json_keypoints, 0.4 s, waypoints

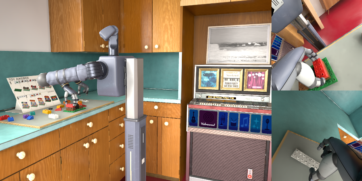R 584 -344 67, 0 0 -100, -25 -97 0, 40, tips 15 10 117, 15 86 121, 6 44 74, -10 40 66, -21 39 60. L 398 59 69, -1 7 -100, 100 4 0, 58, tips 15 -9 124, 23 -82 125, 6 -83 125, -11 -43 56, -22 -42 51. Base. Camera -809 1490 413, 42 -90 -13, -91 -42 -1
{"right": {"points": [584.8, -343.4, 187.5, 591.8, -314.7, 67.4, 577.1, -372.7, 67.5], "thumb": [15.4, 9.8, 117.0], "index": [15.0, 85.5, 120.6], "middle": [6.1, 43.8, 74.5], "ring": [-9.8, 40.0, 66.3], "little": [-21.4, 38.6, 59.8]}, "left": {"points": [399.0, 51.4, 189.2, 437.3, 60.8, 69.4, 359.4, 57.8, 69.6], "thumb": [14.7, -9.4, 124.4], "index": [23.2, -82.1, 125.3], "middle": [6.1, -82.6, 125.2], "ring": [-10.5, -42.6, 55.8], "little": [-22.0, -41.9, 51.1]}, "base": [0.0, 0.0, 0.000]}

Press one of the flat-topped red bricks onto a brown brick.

{"right": {"points": [584.5, -343.5, 187.6, 590.0, -321.2, 67.5, 578.5, -366.3, 67.6], "thumb": [16.1, 19.0, 106.5], "index": [16.6, 74.9, 107.1], "middle": [6.1, 43.8, 74.4], "ring": [-9.9, 40.0, 66.0], "little": [-21.2, 38.6, 59.8]}, "left": {"points": [399.1, 49.8, 183.5, 429.9, 58.9, 63.8, 367.6, 56.5, 63.8], "thumb": [16.8, -37.4, 119.6], "index": [22.0, -67.3, 123.4], "middle": [5.8, -70.2, 122.7], "ring": [-10.6, -42.3, 55.9], "little": [-21.5, -41.9, 51.2]}}
